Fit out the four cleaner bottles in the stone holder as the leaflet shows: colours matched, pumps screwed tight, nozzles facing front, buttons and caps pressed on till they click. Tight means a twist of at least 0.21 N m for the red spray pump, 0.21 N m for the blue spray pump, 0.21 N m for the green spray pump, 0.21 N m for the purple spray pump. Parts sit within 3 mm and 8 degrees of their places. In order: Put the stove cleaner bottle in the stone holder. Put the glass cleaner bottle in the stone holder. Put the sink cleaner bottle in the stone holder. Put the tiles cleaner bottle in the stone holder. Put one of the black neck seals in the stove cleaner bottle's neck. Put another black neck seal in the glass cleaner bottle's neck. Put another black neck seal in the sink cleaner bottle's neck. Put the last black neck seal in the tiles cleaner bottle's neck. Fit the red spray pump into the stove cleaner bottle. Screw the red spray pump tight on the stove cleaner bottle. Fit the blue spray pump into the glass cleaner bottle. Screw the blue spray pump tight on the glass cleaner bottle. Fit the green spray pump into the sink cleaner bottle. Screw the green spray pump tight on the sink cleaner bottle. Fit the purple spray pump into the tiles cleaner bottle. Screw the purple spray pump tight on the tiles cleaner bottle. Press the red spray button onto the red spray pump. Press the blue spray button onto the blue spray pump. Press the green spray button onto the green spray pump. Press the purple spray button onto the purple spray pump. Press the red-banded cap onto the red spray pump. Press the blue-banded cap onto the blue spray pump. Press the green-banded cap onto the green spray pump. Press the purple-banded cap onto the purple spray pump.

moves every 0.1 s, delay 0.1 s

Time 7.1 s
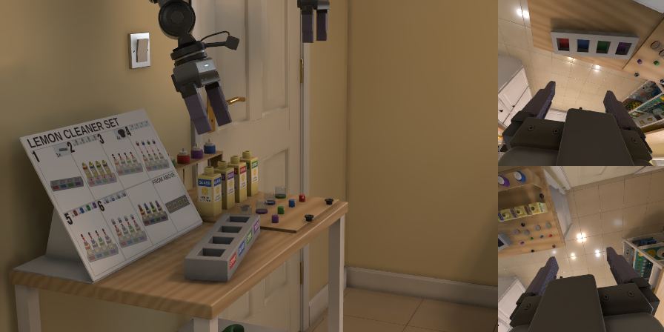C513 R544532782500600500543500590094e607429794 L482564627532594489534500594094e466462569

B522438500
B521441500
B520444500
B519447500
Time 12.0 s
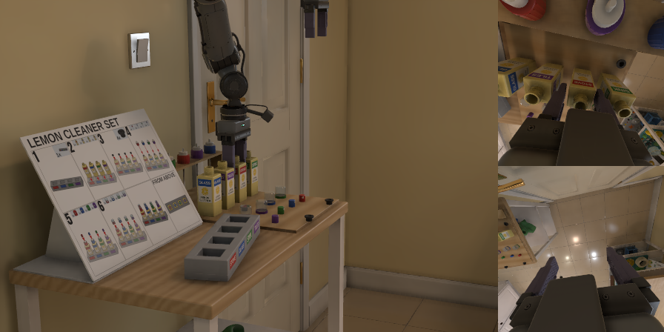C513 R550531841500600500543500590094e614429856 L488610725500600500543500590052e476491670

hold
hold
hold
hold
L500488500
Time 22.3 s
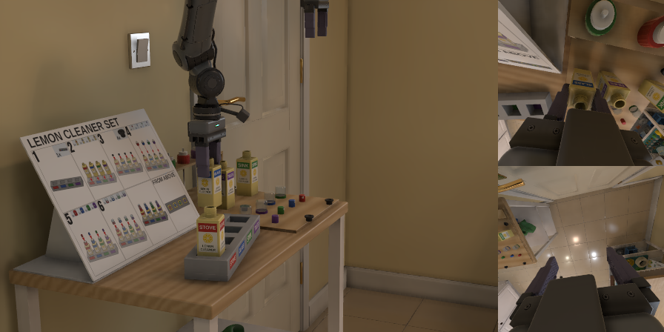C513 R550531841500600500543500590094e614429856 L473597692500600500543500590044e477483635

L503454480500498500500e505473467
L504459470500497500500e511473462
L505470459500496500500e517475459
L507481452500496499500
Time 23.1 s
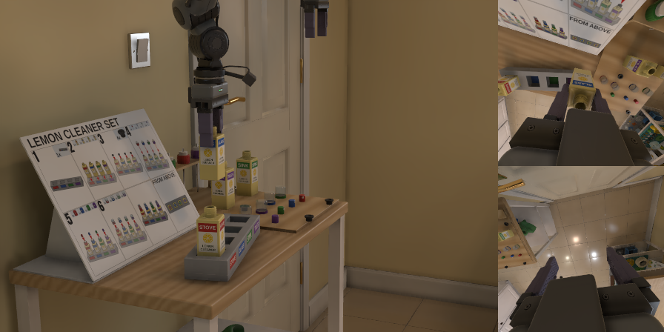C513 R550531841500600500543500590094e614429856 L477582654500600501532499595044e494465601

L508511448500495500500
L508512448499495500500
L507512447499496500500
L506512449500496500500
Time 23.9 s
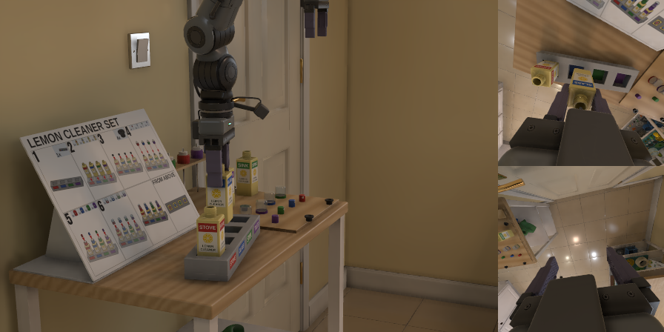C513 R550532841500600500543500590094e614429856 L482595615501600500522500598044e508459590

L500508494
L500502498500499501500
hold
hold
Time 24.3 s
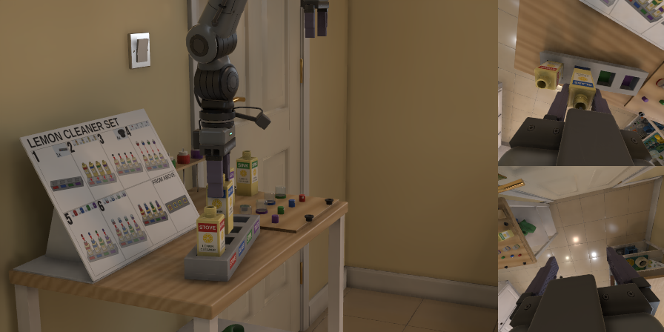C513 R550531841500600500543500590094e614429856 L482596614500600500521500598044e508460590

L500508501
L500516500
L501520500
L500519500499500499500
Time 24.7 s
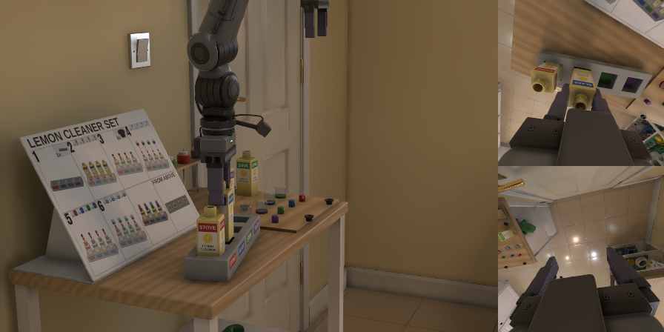C513 R550531841500600500543500590094e614429856 L482603614500600500521500598044e505464592

L500516501e488511510
L500513500500500500513
L500507499
hold
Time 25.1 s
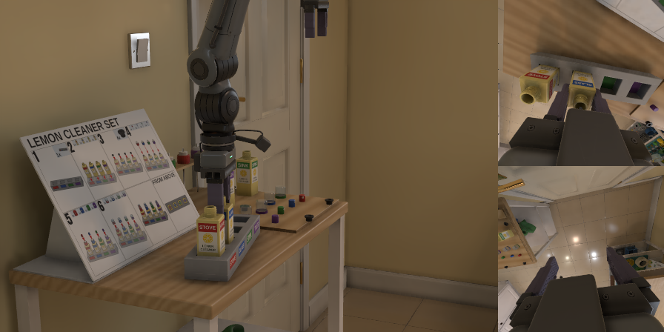C513 R550531841500600500543500590094e614429856 L482608614500600500521500598044e501467596

hold
hold
hold
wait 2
L500488500
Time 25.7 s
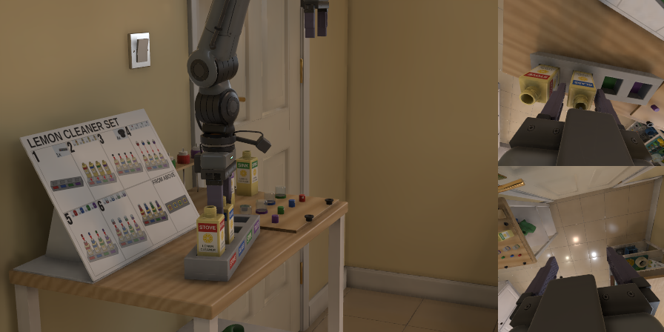C513 R550531841500600500543500590094e614429856 L482607614501600500521500598057e501468596

L500475500
L500463500
L500456504
L501458517500501500500
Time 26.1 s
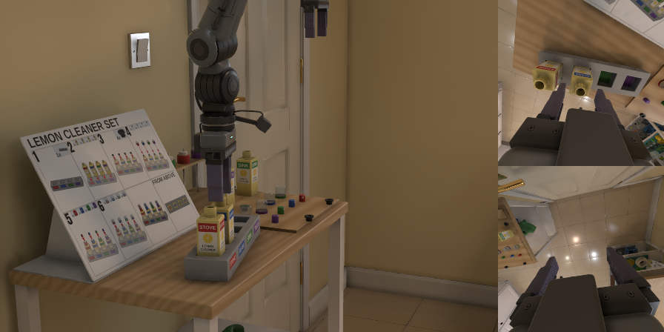C513 R550531841500600500543500590094e614429856 L482593615500600500521500598057e509458589

L503467532500502500497
L503479545500503500500
L504488551500503499500
L504495554500503499500
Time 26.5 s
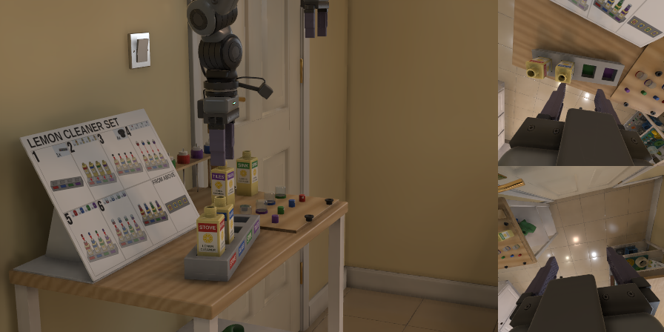C513 R550532841500600500543500590094e614429856 L484582632500600500525500597054e509457589

L504499554500503500500
L504501554500503500500e469518522
L505503554500503500500e466519528
L504504554500503500500e466520531
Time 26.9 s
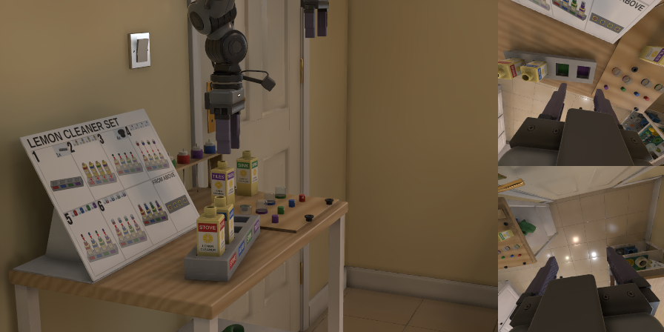C513 R550532841500600500543500590094e614429856 L486582656500600500529500596054e496465599

L505506553500503500500e468523536
L504506553500503500500e469522540
L504506553e471521544
L504506554501502500500e474519546
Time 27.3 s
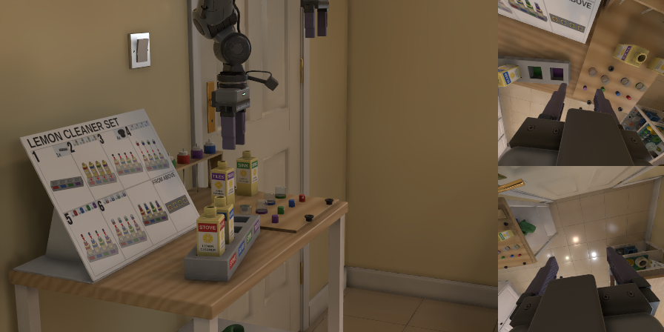C513 R550531841500600500543500590094e614429856 L489585679500600500533500595054e483474617

L504505554501503500500
L504505553500504500500
L505506553500503500500
L505506553500503500500
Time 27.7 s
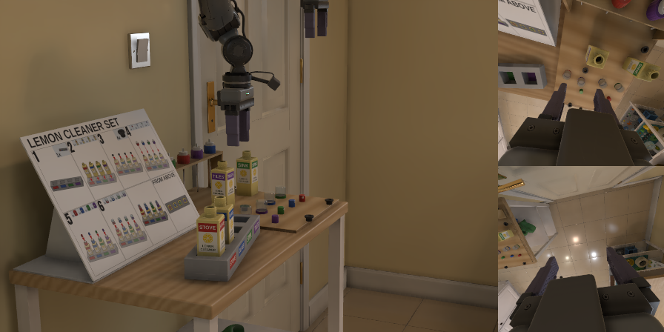C513 R550531841500600500543500590094e614429856 L492588706500600500538500593054e475483640

L504506552500503500500e492513554
L504506554500503500500e495511555
L504506553500503500500e500511553
L504508549500502500500e505511549
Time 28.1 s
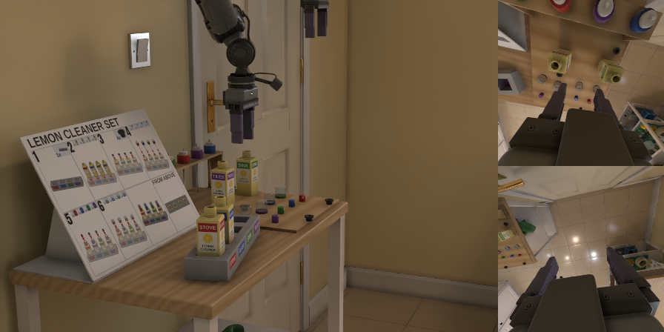C513 R550531841500600500543500590094e614429856 L494590727500600500541500591054e474489663

L503512543500502500500e508510543
L503514531500502500500e508509531
L502513517e506507518
L500509506
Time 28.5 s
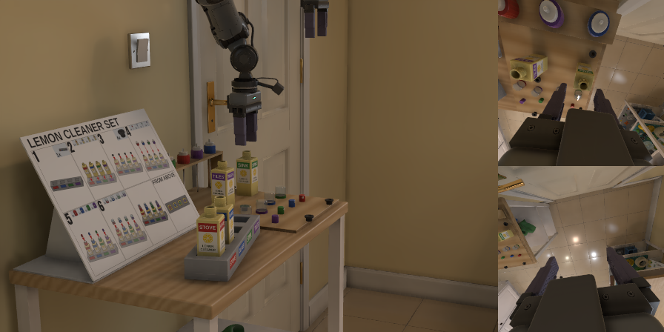C513 R550532841500600500543500590094e614429856 L496596741500600499543500590054e478493678

hold
hold
hold
hold
L500508500
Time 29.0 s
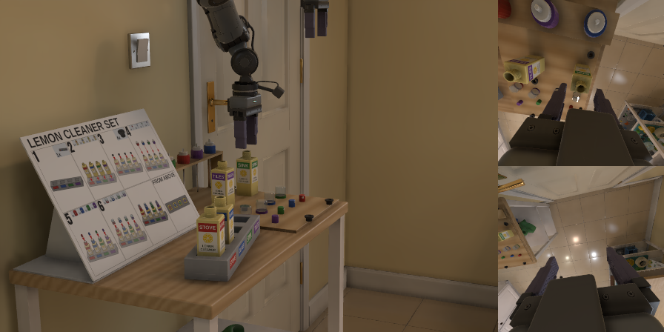C513 R550531841500600500543500590094e614429856 L495597741500600500544500590054e478493678

L500517500
L501523500
L501524500
L500520500
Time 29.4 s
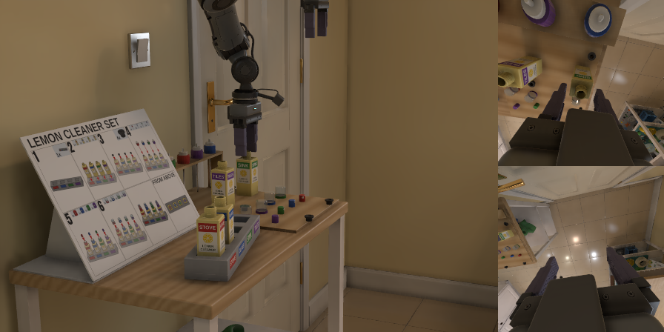C513 R550531841500600500543500590094e614429856 L496606741500600500543500590054e481497680

L500514499
L500507500
hold
hold
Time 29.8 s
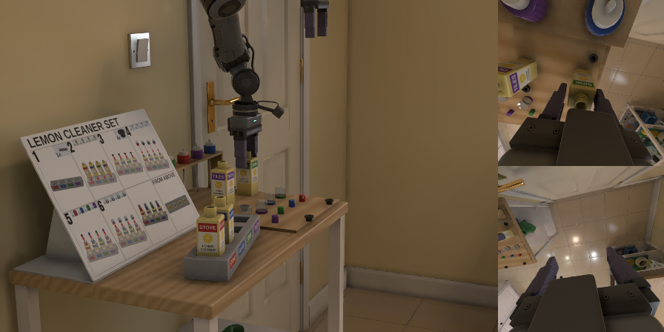C513 R550531841500600500543500590094e614429856 L496610741500600500544500590054e482499680

L500499500501500500479
hold
L499500500
hold
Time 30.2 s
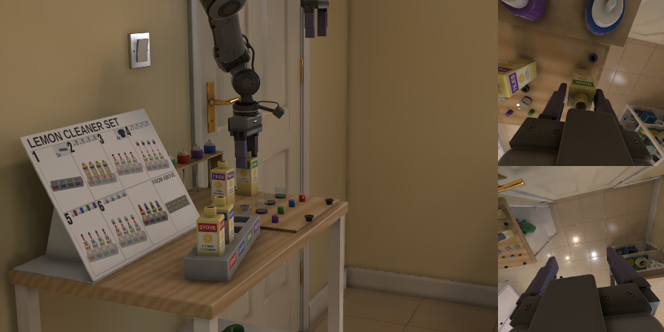C513 R550531841500600500543500590094e614429856 L495610741500600501544499590044e482499680

hold
hold
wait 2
L500489499
L500476498e490487495
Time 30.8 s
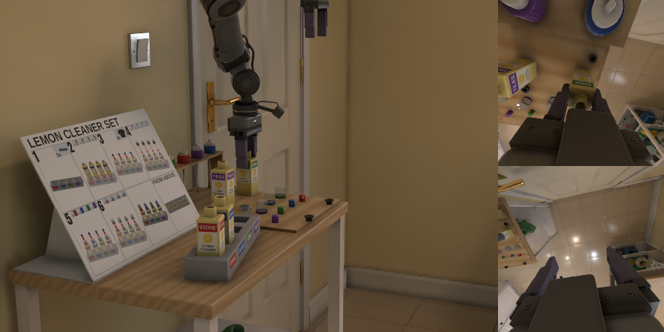C513 R550532841500600500543500590094e614429856 L496608741500600500543500590044e482498679

L499463495500499500500
L499455490
L498454482499499500500
L498456474499499500500e486477472
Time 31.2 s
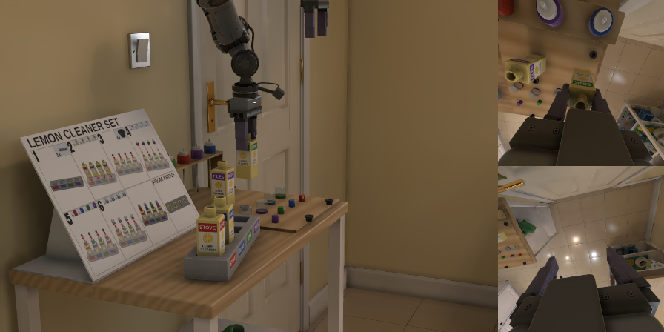C513 R550531841500600500543500590094e614429856 L495590736500600500542500591044e475490672

L498463465500498500500e489478464
L498471457500497500500e493481457
L498480452500497499500e498484452
L497486450500497499500e503485449
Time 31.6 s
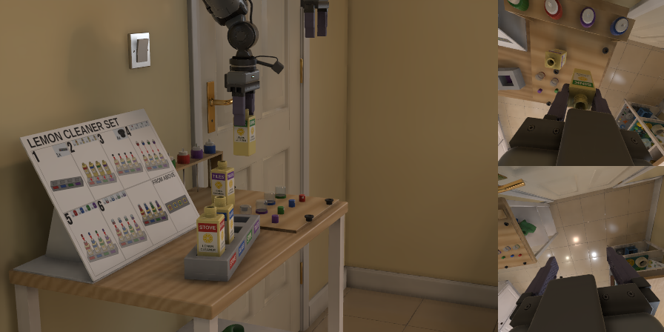C513 R550532841500600500543500590094e614429856 L494577721499600501539500592044e471481653

L496493448499497500500
L497499447499497500500
L498503447500497500500
L497505448500497500500
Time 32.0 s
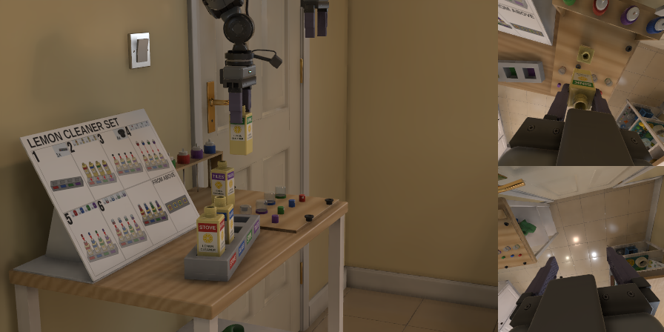C513 R550531841500600500543500590094e614429856 L492575695500600500534500594044e477476629

L496507448500496500500
L496508448500496500500
L497509448500497500500e528482459
L497509448500497500500
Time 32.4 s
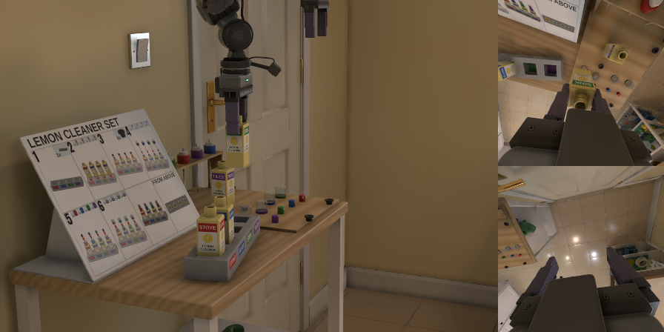C513 R550531841500600500543500590094e614429856 L490578675500600500530500595044e488470609

L496509448500497500500
L497511448500497500500
L497513450500497500500
L497515451500497500500
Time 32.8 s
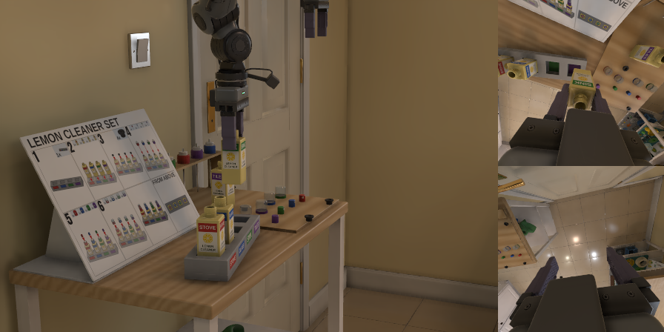C513 R550532841500600500543500590094e614429856 L487584650500600500525499597044e500463596

L497519455500497500500
L498523462500497500500
L499522476
L499518489
